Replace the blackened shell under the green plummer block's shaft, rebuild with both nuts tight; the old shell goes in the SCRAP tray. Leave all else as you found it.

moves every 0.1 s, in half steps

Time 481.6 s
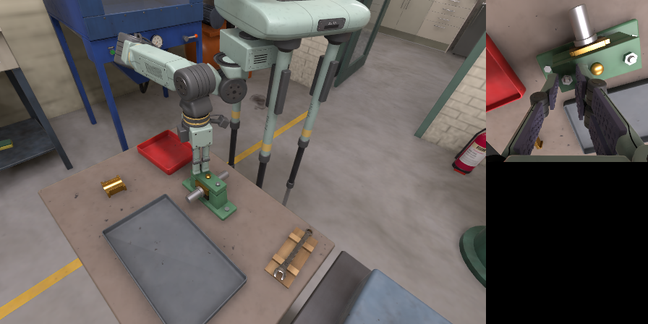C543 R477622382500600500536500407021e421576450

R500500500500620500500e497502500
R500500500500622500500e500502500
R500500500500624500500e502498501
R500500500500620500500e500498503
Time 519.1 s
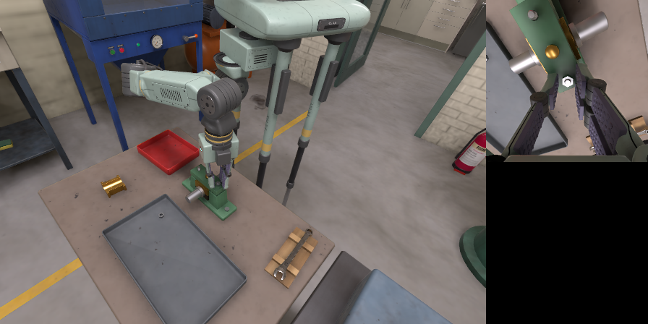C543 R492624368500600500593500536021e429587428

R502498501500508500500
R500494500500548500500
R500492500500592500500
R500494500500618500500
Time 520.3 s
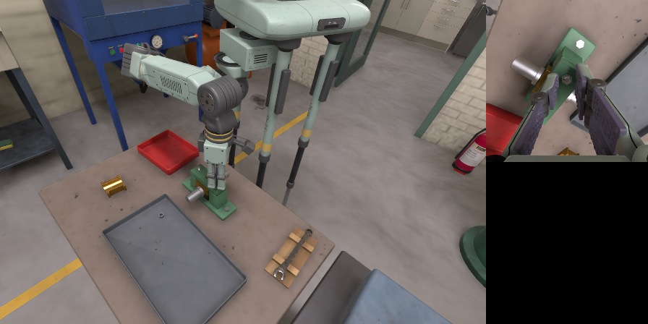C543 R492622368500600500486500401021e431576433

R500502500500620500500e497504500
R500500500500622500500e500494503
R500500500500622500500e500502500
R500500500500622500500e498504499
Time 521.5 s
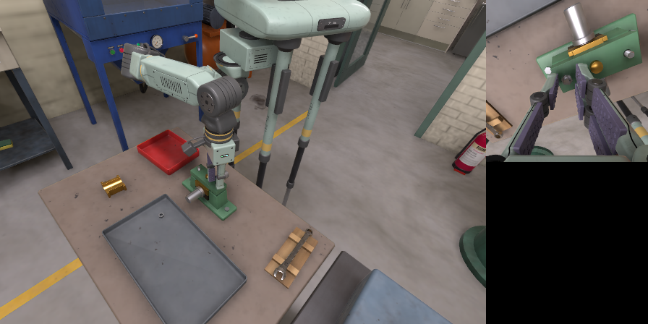C543 R492623368500600500472500596021e431576433

R500506500500616500500e499500502
R500508500500574500500
hold
hold
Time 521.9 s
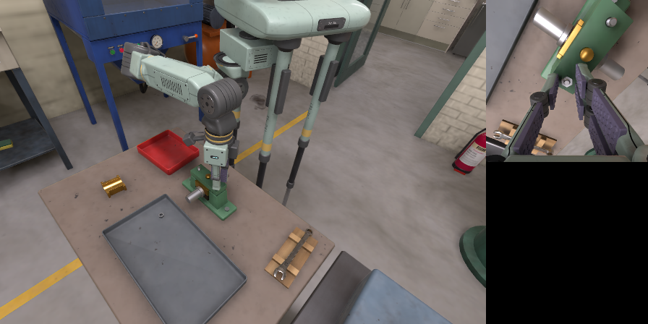C543 R492624368500600500516500599021e431576433

R500500500501500498500
hold
hold
R500500500500500500489
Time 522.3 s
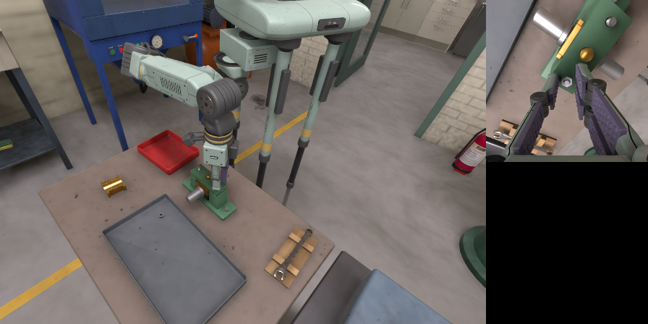C543 R492624368501600500516500599021e431576433

hold
hold
hold
hold
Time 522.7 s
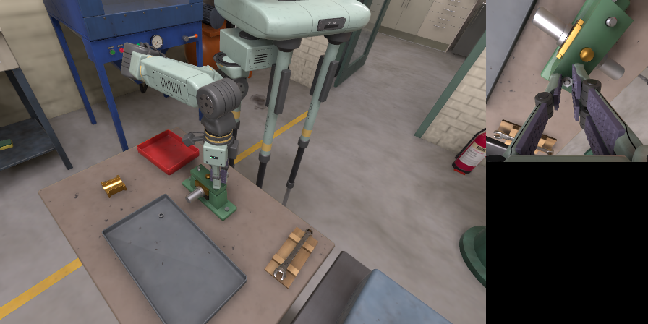C543 R492624368501600500516500599012e431576433

R500500500500500500496
hold
hold
R500500500500492500500
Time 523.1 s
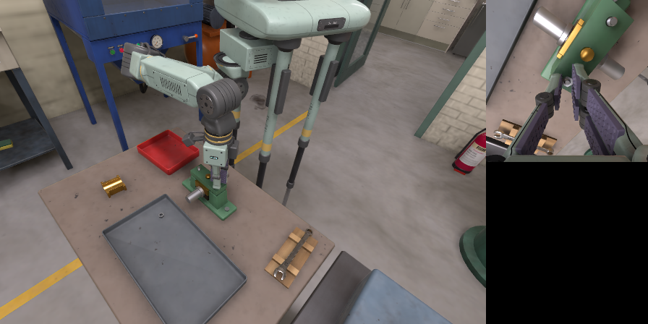C543 R492624368501600500516500599012e431576433

R499500502500452500500
R499498502500406500500
R499498502500382500507e494542481
R499498502500380500500
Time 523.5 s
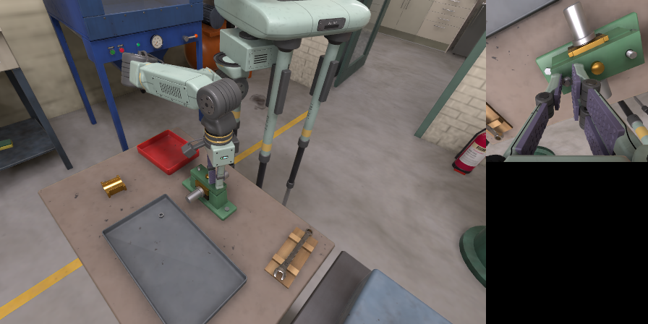C543 R492624368501600500452500588012e430581431

R499498502500378500500
R499498502500378500500e500508497
R499498502500378500500
R499498502499378502500e500494503
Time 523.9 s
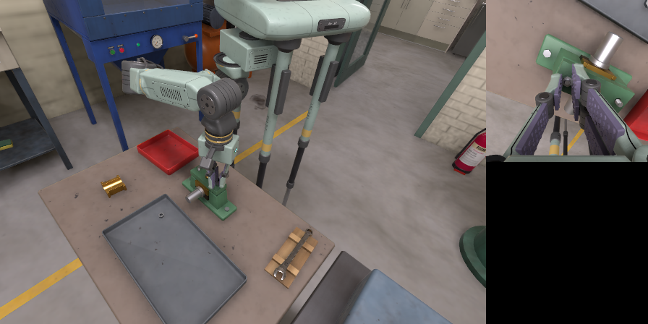C543 R492624368500600500402500520012e430586429

R499498502500378500500e499498502
R499498502500378500500e498496503
R497498500500380500500e499500502
R497498500500378500500e500502500
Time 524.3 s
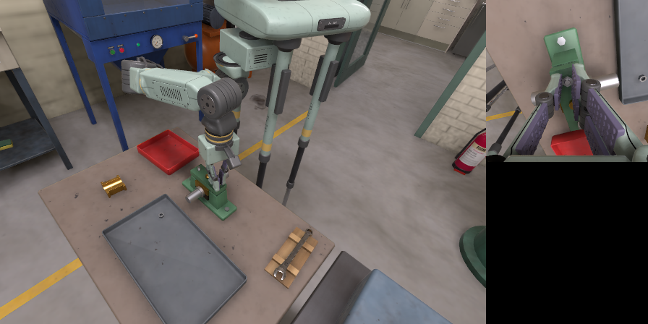C543 R492624368500600500415500448012e430585429

R497498500500376500500e498500503
R498498499500376500500e499498502
R500498500500376500500e499492504
R498498499500378500500
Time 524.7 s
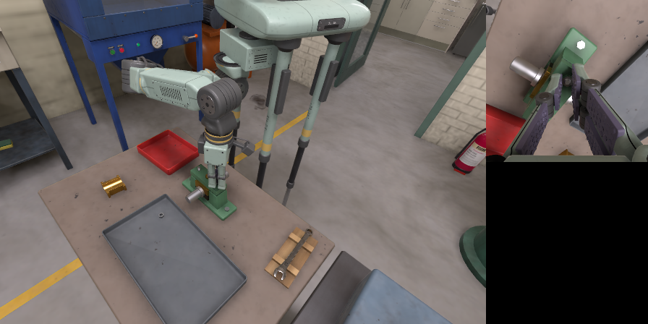C543 R492623368500600500497500400012e430585429

R500498500498378499500e499494504
R500498500498376499500
R500498500498376499500e499492504
R500498500500378500500e500498500
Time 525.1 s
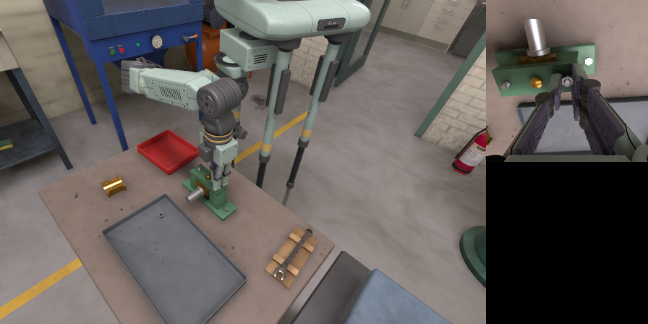C543 R492623368501600500575500434012e429586429

R500498500500376500500e502494501
R500498500500378500500e501500498
R500498500500380500500
R500498500500386500500e499512494
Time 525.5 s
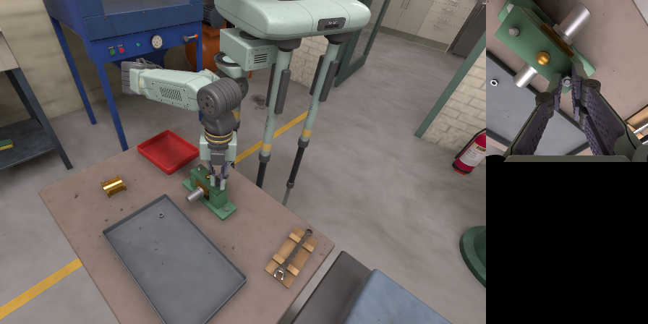C543 R492623368500600500599500513012e430586429

R500498500500424500500
hold
hold
hold
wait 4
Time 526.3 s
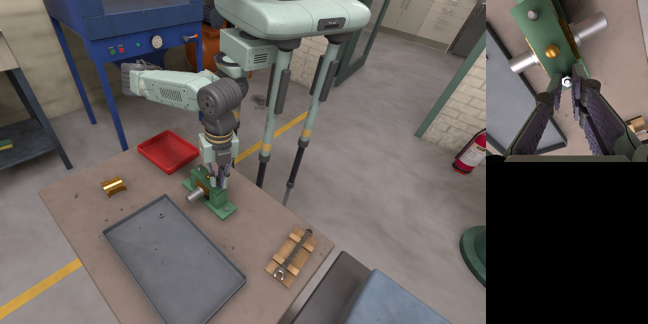C543 R492623368500600500593500536012e430587428

R500498503500500500510
hold
hold
R500498500
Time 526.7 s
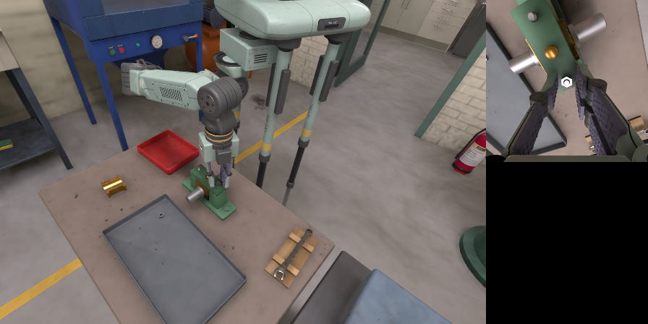C543 R492623368500600500593500536022e429587428

hold
hold
R500498500500526500500
R500494500500572500500
R500492500500608500500e503458520
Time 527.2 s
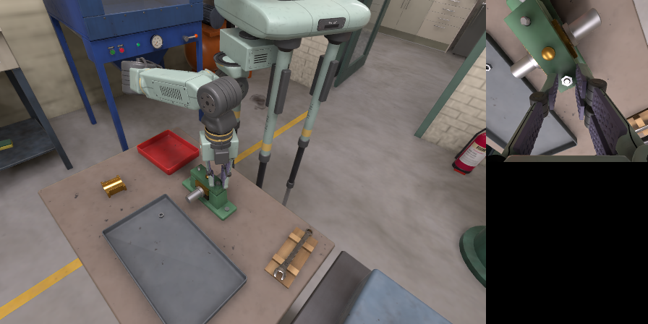C543 R492622368500600500599500515022e430585429

R500496500500622500500e506452522
R500498500500622500500
R500500500500622500500e505470514
R500500500500624500500e501490506
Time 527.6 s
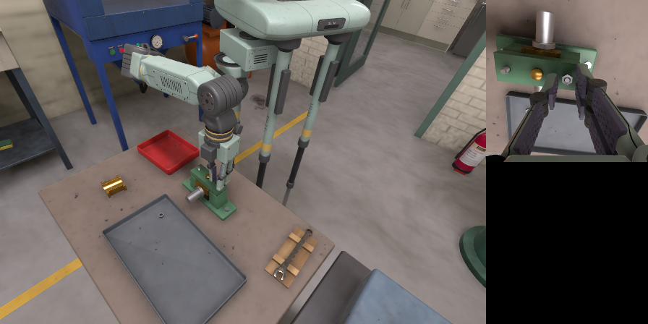C543 R492622368500600500575500434022e431576433

R500500500500622500500e498504499
R500500500500620500500e499500502
R500500500500622500500e499500502
R500500500500622500500e500498503
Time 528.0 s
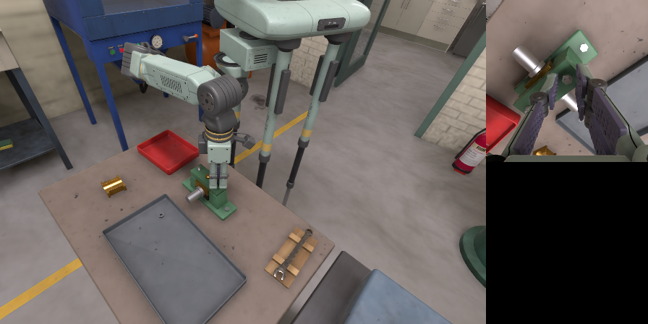C543 R492622368500600500499500400022e431576433

R500500500500622500500e497508498
R500500500500622500500e499498502
R500500500500620500500e498502499
R500500500500622500500e502494504
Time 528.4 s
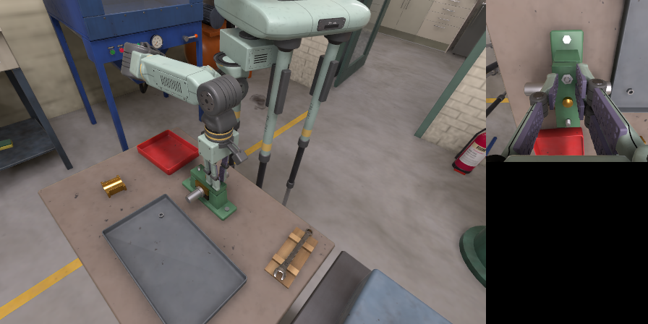C543 R492622368500600500430500429022e431576433

R500500500500622500500e500502500
R500500500500624500500e500500500
R500500500500624500500e498506496
R500500500500622500500e502496501
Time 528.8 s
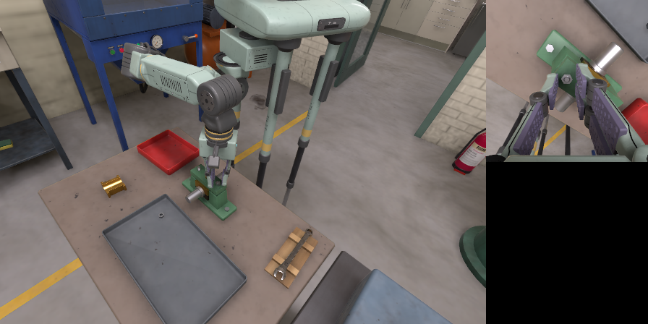C543 R492622368500600500400500508022e431576433

R500500500500622500500e500500500
R500500500500624500500e502496501
R500500500500620500500e501500498
R500502500500622500500e500504497
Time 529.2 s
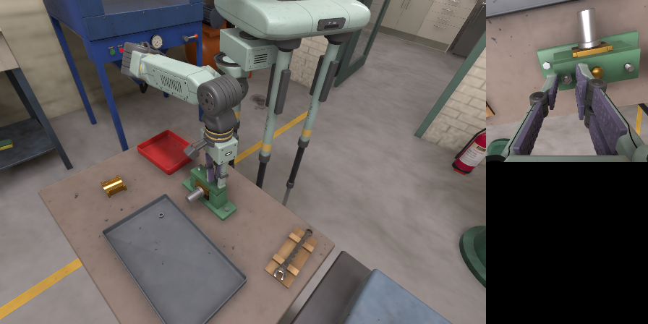C543 R492622368500600500450500587022e431576433

R500506500500624500500e498506499
R500508500500594500500
R500506500500552500500
R500500500
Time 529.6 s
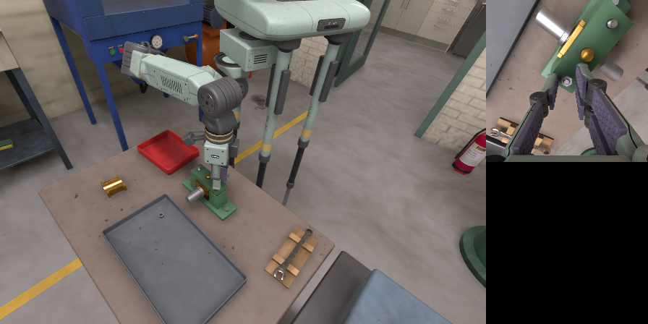C543 R492623368500600500514500599022e431575434

hold
hold
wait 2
R500502500
hold
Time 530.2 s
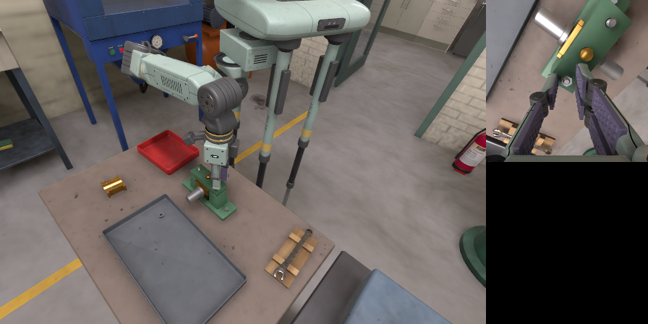C543 R492623368500600500514500599022e431575434

hold
hold
R500500500500500500488
hold
hold
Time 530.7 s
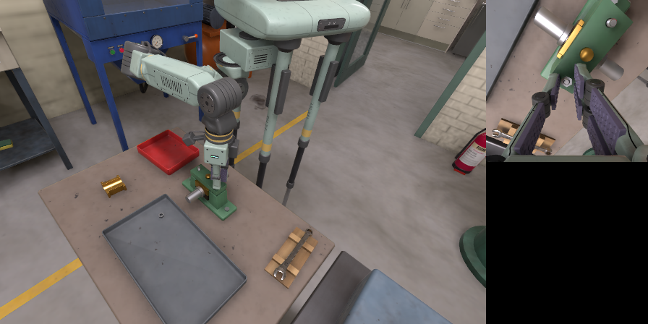C543 R492623368500600500514500599015e431575434

hold
hold
hold
R500500500500474500497
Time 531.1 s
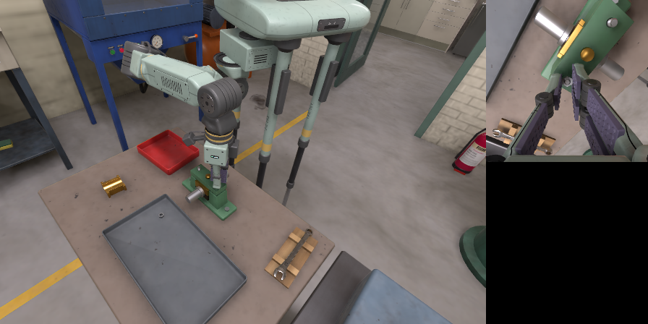C543 R492623368500600500514500599012e431575434

R500500500500428500500
R500500500502394501500e494538481
R500500500502382501500
R499500502500376500500
